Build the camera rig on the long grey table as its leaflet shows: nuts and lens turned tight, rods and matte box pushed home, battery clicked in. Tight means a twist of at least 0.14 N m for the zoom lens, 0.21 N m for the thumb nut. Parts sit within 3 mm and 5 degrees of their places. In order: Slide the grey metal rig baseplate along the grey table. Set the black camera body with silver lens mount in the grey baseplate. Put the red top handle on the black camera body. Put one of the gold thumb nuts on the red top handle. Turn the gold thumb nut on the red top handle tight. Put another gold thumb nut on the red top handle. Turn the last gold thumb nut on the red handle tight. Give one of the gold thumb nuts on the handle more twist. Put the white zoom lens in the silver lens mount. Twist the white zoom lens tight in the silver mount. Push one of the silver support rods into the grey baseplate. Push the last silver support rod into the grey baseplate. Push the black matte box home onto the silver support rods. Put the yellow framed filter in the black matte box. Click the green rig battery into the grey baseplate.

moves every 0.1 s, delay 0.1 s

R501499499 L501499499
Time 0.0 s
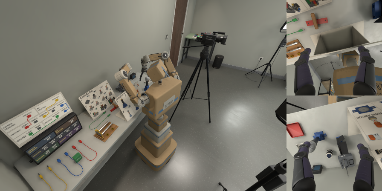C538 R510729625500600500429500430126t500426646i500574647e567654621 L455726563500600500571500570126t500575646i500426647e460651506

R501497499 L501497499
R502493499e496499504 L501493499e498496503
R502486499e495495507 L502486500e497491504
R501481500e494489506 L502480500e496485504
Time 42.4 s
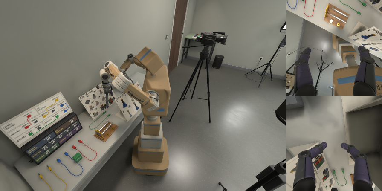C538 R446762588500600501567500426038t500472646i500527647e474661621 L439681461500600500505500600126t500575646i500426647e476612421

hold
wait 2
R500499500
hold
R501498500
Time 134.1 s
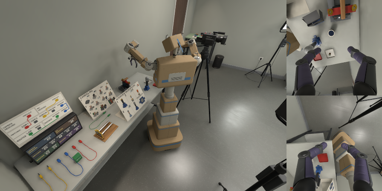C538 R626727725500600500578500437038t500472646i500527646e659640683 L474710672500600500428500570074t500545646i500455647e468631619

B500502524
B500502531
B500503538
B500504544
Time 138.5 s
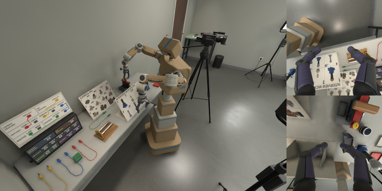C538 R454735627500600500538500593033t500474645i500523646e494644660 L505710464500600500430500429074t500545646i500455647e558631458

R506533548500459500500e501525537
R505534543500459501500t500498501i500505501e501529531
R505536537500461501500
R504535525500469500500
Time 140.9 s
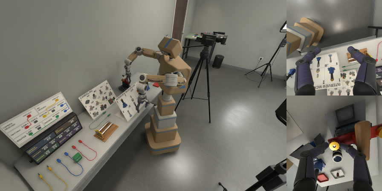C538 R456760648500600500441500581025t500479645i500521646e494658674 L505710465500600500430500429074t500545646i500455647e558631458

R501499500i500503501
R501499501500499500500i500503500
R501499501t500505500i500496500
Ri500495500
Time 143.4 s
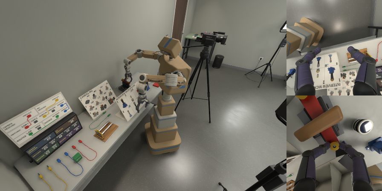C538 R455760649500600500596500527019t500483645i500518646e495668678 L504710465500600500430500429074t500545646i500455647e558631458

R502498499500524500500
R502498500500525500500e498499496
R502498499500525500500e497495495
R502498499500524500500
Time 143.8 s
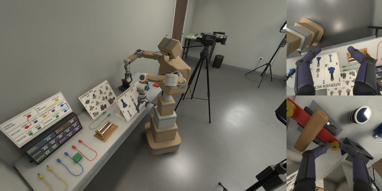C538 R456760649500600500600500493019t500483645i500518646e495668677 L504710465500600500430500429074t500545646i500455647e558631458

R502498499500524501500
R502498499500524501500
R502498499500520500500e498501496
R502498499499516500500e498495496
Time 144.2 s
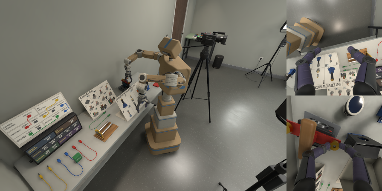C538 R456760649500600500592500461019t500483645i500518646e495668678 L504709465500600500430500429074t500545646i500455647e558631458

R501498499500514500500
R501498499500513500500
R502498499500513500500
R501498499499513500500
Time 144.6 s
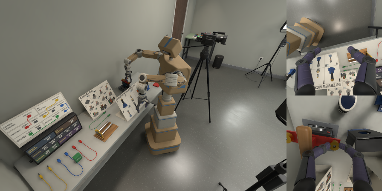C538 R456760649500600501583500444019t500482645i500518646e495667677 L505710465500600500430500429074t500545646i500455647e558631458

R501498499499510500500
R501498500499507500500
R501498499499505500500
R501498499499505500500
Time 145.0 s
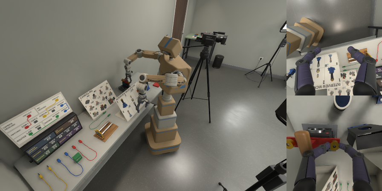C538 R456760649500600501576501435019t500482645i500518646e495668678 L505710465500600500430500429074t500545646i500455647e558630458

R501498499499505500500
R501498499499505500500
R501498499499508499500
R501498499499511499500e497496495
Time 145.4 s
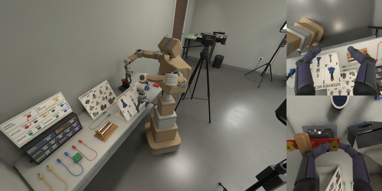C538 R456760649500600500571500429019t500482645i500518646e495668678 L505710465500600500430500429074t500545646i500455647e558630458

R501498499500513500500
R501498499500514500500
R501498499499514500500
R501498499499513500500
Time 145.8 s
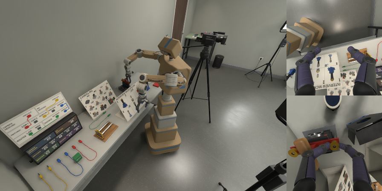C538 R456760649500600500556500417019t500482645i500518646e495668677 L504709465500600500430500429074t500545646i500455647e558631458

R502498500500499500500
hold
hold
hold
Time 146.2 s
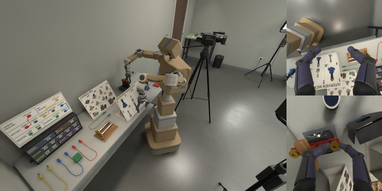C538 R456760649500600500558500418019t500482645i500518646e495668678 L504710465500600500430500429074t500545646i500455647e558631458

hold
Rt500528485i500459475
Rt500513495i500481492
Rt500499500i500501500
Rt500497500i500503500
R501499500t500496500i500504500
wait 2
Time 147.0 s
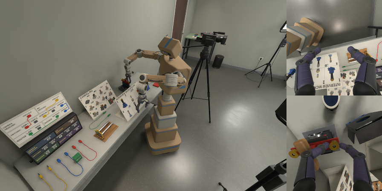C538 R456760648500600500557500418027t500478646i500522646e495668677 L505710465500600500430500429074t500545646i500455647e558631458

hold
hold
R501494501
R502489501499501500500t500496500i500503500
R503484503497508499500t500483500i500515500e502489504
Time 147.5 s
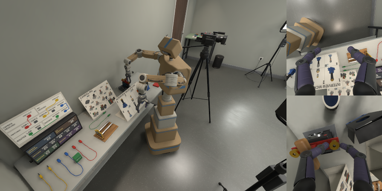C538 R456758649500600500557500418030t500476646i500523646e496667678 L504710465500600500430500429074t500545646i500455647e558631458

R505481506494516497500t500480500i500519500e504486510
R509486513490527495500i500516500e510492520
R513496520487536492500t500493500e515504529
R517506526486541489500i500504500
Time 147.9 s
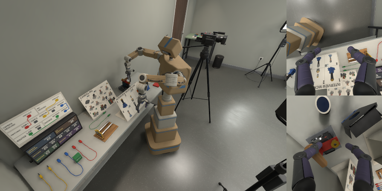C538 R459753653504599487524486404067t500457646i500541647e500664687 L505710464500600500430500429074t500545646i500455647e558631458

R519512529486542486500
R520516530486542484500
R519520530487541481500
R519522529488540479500
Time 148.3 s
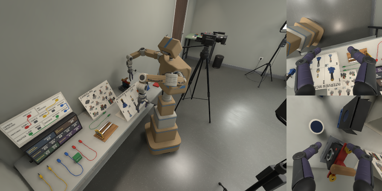C538 R466760664511592464462470412069t500457646i500543647e508672698 L505709465500600500430500429074t500545646i500455647e558631458

R519524529488539476500
R520527528489538474500
R518527524490535473500e483537467
R515527515491531475500
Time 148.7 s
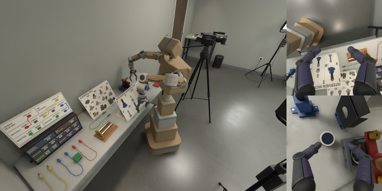C538 R474771675517579442414483451069t500457646i500543647e506684692 L505710465500600500430500429074t500545646i500455647e558631458

R511523503493523480500
R512523490496515486500
R510522482498507494500
R507517483499503498500
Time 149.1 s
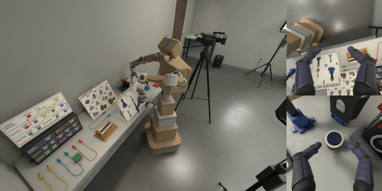C538 R478781673519571432404500473069t500457646i500543647e506698684 L505709465500600500430500429074t500545646i500455647e558631458

R504510488
R502504494
hold
R502498499
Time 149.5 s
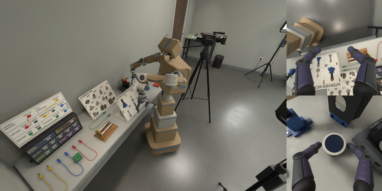C538 R478784670519571432403501474069t500457646i500543647e506700683 L504710465500600500430500429074t500545646i500455647e558631458

hold
hold
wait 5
Rt500510500i500490500
Rt500512500i500488500
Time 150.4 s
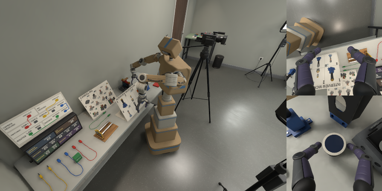C538 R479784670519571432403500474066t500459646i500541647e506700683 L505710465500600500430500429074t500545646i500455647e558631458

Rt500512500i500488500
Rt500502500i500497500
Rt500511498i500484496
R502498499t500524492i500465487
Rt500535486i500451476
Ri500453477
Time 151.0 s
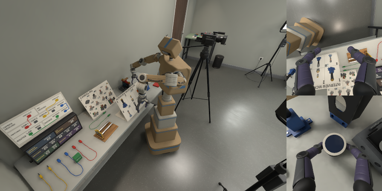C538 R479784669519571432403500474047t500468646i500532646e506700683 L504710465500600500430500429074t500545646i500455647e558631458

R502496500500500501500t500536485i500450475
R502492500
R501487500500498505500
R500484500499493513500
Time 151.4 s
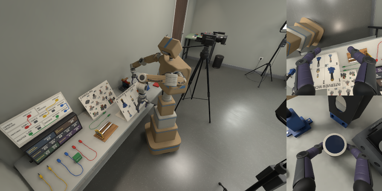C538 R479783670518571432403499474046t500469645i500532646e506698685 L504710465500600500430500429074t500545646i500455647e558631458

R500482501499488521500
R500486502499485524500e521488534
R498489502500484526500e532491542
R496491503500484528500e535494538
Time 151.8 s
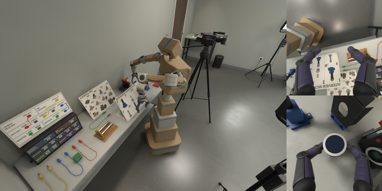C538 R477778671508574433413472459046t500469645i500532646e515694698 L504710465500600500430500429074t500545646i500455647e558631458

R493492504502480534500
R490492504505476541500 L501499499
R488492504509473545500
R488493503511472545500
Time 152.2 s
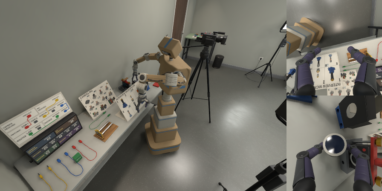C538 R473776673489577437453441435046t500469645i500532646e529690710 L504709465500600500430500429074t500545646i500455647e558631459

R489494503514471545500
R489494503517473543500
R489495504520473542500
R489496504523473541500
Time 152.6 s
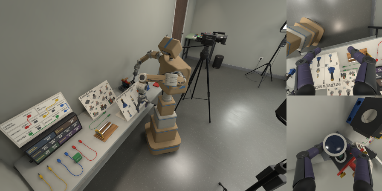C538 R467775675465576446520449416046t500469645i500532646e537685716 L504709465500600500430500429074t500545646i500455647e558631459

R490497505526473540500
R491498504529474538500
R491499501529477534500
R492500498528480530500
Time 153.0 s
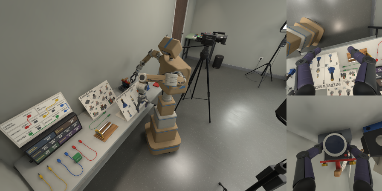C538 R461774677444570457566506425046t500469645i500532646e540684717 L504709465500600500430500429074t500545646i500455647e558631459

R494500495520487520500
R497500495512493512500
R499498496
hold
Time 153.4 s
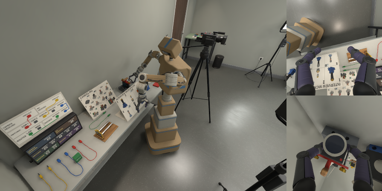C538 R458775676433565463571540442046t500469645i500532646e540687716 L504709465500600500430500429074t500545646i500455647e558631459

hold
hold
R500499499499499501500
R499499498499498502500
R498499497498498502500
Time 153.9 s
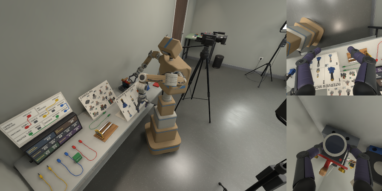C538 R458775676433564462571541443046t500469645i500532646e540688716 L504709465500600500430500429074t500545646i500455647e558631459

R498499496
R497498495
R497498494
R498497495
